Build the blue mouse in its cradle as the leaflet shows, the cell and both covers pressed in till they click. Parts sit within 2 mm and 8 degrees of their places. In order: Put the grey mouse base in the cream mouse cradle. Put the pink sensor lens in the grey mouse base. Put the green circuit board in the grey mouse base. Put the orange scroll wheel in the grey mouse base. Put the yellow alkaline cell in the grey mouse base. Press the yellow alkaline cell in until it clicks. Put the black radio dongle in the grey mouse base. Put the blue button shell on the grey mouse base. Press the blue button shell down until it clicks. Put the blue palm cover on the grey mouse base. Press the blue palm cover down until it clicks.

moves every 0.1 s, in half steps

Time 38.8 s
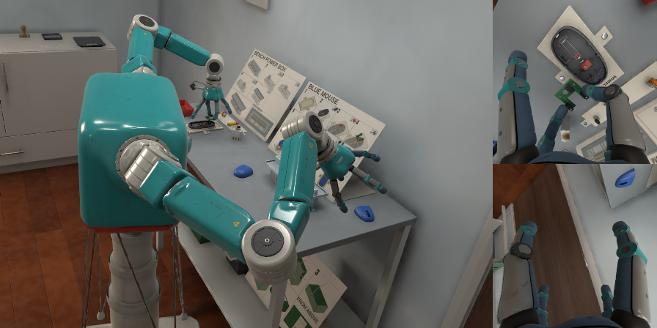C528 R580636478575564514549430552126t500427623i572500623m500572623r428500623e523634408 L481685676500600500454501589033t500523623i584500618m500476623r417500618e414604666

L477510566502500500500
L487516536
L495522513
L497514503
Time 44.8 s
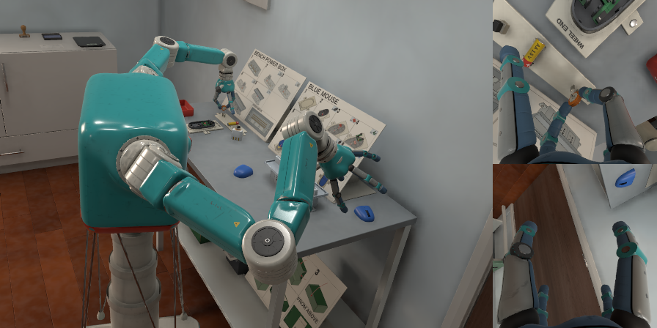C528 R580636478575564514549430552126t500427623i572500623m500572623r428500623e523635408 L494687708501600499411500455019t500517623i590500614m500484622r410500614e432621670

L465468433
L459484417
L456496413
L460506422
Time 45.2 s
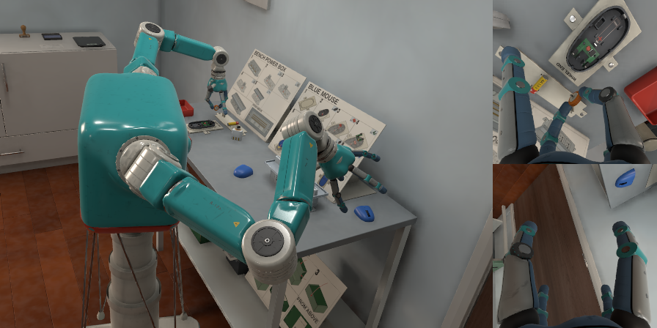C528 R580636478575564514549430552126t500427623i572500623m500572623r428500623e523635408 L485683692501600499411500455019t500517623i589500614m500484623r411500614e418609668

L470514441498500500500
L484520467
L493524488
L499516498
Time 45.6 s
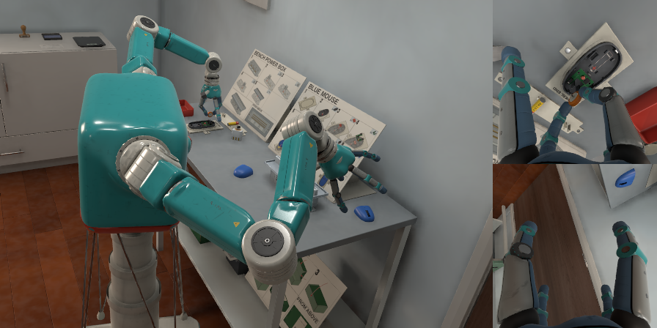C528 R580636478575564514549430552126t500427623i572500623m500572623r428500623e524635408 L480688684501600499411500455019t500517623i589500614m500484623r411500614e414605666

hold
hold
hold
L500510502
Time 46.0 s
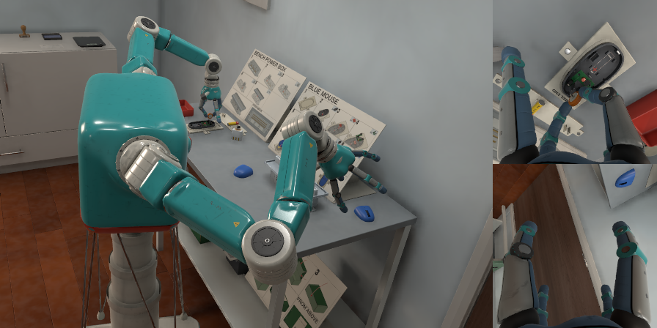C528 R580636478575564514549430552126t500427623i572500623m500572623r428500623e523635408 L480689684501600498411500455019t500517623i589500614m500484623r411500614e415605666

L499524504
L499526504
L500518502t500497499m500505498r501500500
L498508500t500499499m500502499r501500500
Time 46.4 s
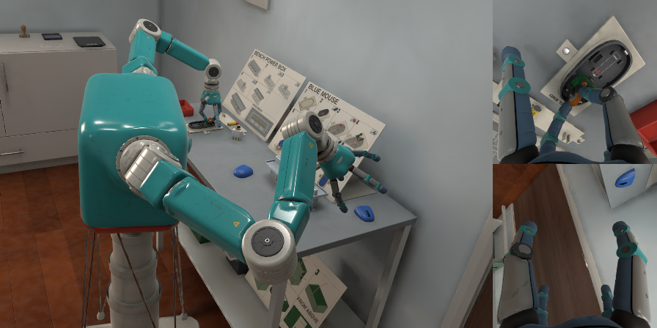C528 R580636478575564514549430552126t500427623i572500623m500572623r428500623e523635408 L481694684501600498411500455019t500517623i589500614m500484623r412500615e416608667

Lt500501500m500499500r499500500
Lt500502500m500498500r499500500
L500498500500498500500t500503500m500496500r501500501
Lt500503500r500500501
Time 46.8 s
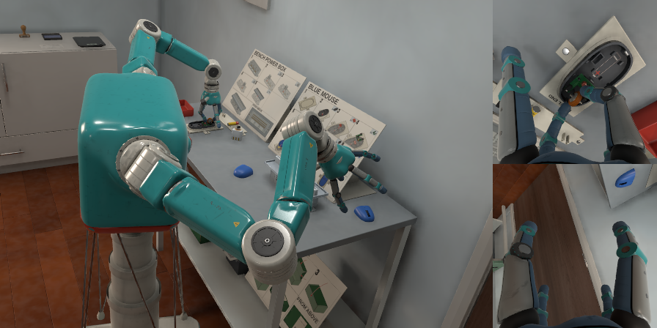C528 R580636478575564514549430552126t500427623i572500623m500572623r428500623e523635408 L480694684501600498411500454025t500520623i589500614m500481623r411500615e416608667

Li502500499r498500499
Li504500497m500498500r495500496
hold
Lr495500496
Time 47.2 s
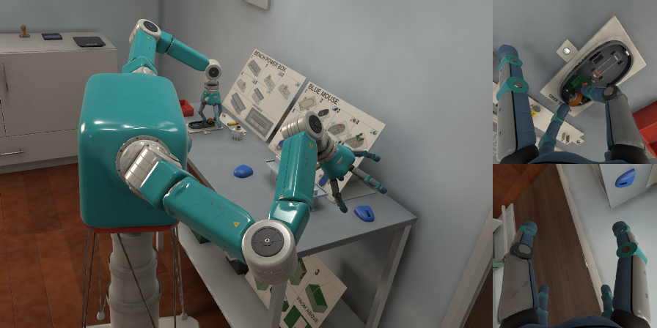C528 R580636478575564514549430552126t500427623i572500623m500572623r428500623e523635408 L481694684501600498411500454029t500521623i592500612m500479623r407500612e416608667

Li504500497r496500497
Li504500497
hold
L498494500r498500498
L500478500r498500498
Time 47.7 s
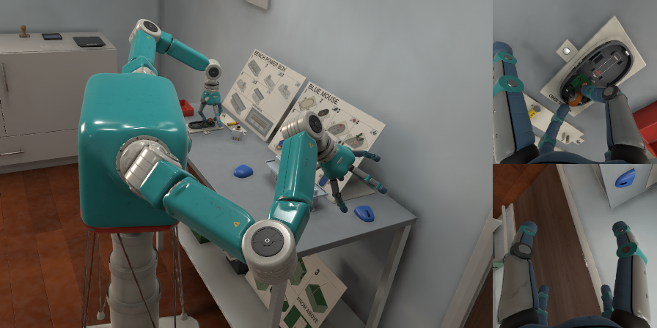C528 R580636478575564514549430552126t500427623i572500623m500572623r428500623e523635408 L480694684501600498411500454029t500521623i595500609m500479623r405500610e416608667

L506460501t500504500m500496500
L526454504502500500500t500512500m500487500
L549460510505500503500t500515500m500485500
L576476517507500506500
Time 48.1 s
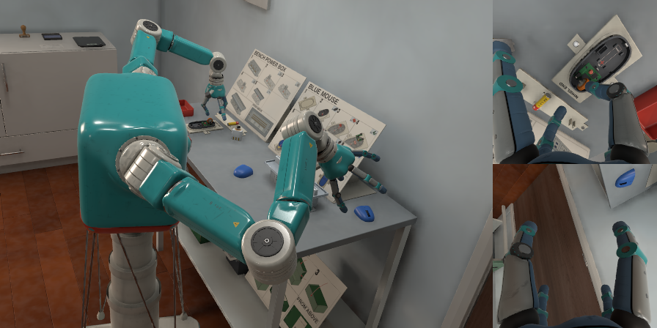C528 R580636478575564514549430552126t500427623i572500623m500572623r428500623e523634408 L486686685500600500411500454048t500531624i596500609m500470623r405500610e418609668

L593494523509500506500e582560517
L585514521509500504500e588552510
L562528516507502504500e569546503
L533534508e539534500
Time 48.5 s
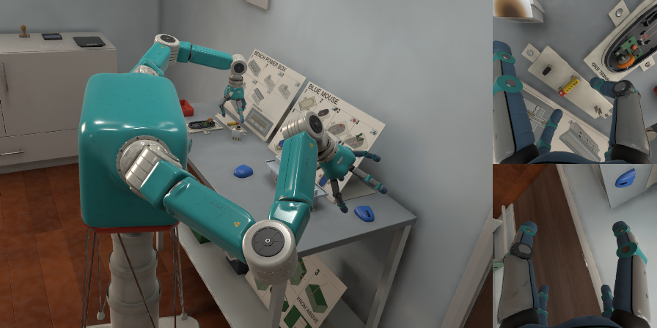C528 R580636478575564514549430552126t500427623i572500623m500572623r428500623e523634408 L504688690496600506411499455060t500537623i596500609m500464623r405500610e436621670

L511532505502500500500
L502518500
L498504500
hold
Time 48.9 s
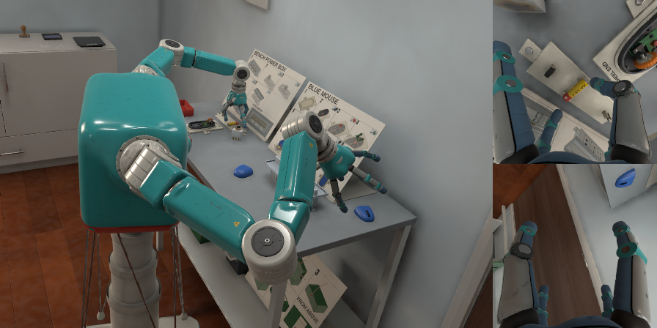C528 R580636478575564514549430552126t500427623i572500623m500572623r428500623e523634408 L506693690495600507411499455060t500537623i596500609m500464623r405500610e438624670

hold
L498510500
L498520501500502498500t500495500m500504500
L498522501t500494500m500505500
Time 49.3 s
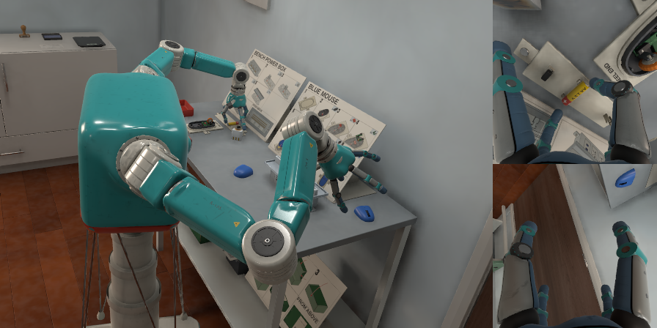C528 R580636478575564514549430552126t500427623i572500623m500572623r428500623e523634408 L506696690496600507411500455056t500535623i596500609m500465623r405500610e438625670

L498516500t500494500
L498508500t500494500m500505500
L498502500m500505500
Lt500497499m500503499r499500499
Lt500494498i497500502m500508498r501500500
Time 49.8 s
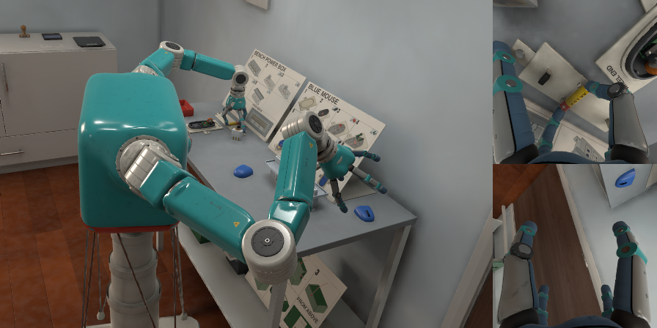C528 R580636478575564514549430552126t500427623i572500623m500572623r428500623e523634408 L506698690496600507411500455047t500529624i596500609m500469623r405500610e438626670

Lt500493497i495500504m500510497r504500503
Lt500492497i495500504m500511497r506500504
L498490500i495500504r505500503
L498476500t500493498i495500504r502500502
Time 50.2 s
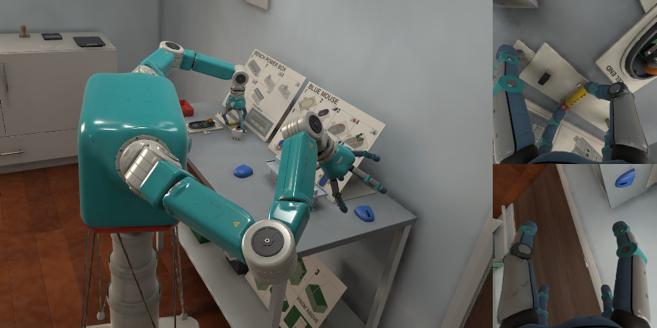C528 R580636478575564514549430552126t500427623i572500623m500572623r428500623e523634408 L505697690496600507411500455045t500528623i591500613m500470623r414500617e438626670

L493460496i494500504
L480448491i494500504r499500499
L460448486i494500504
L442460477i494500503r502500501
